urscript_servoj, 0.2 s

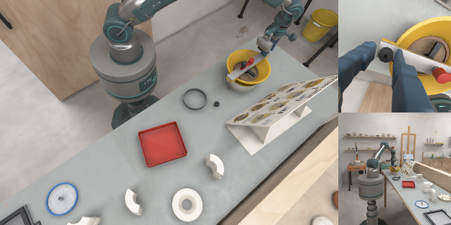R joints -34 51 65 0 63 -133, 610 390 149, 0 0 -100, -22 -97 0, 36. Torso joints 258. Base. Camera 640 -478 928, -26 36 -90, 82 58 0
servoj([-0.5912, 0.8870, 1.1397, 0.0014, 1.1069, -2.3266])
rq_move(152)
set_torso([0.258])
set_base([0.000, 0.000, 0.0000])

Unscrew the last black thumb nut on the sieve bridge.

servoj([-0.6030, 0.8772, 1.1582, -0.0013, 1.0996, -1.7902])
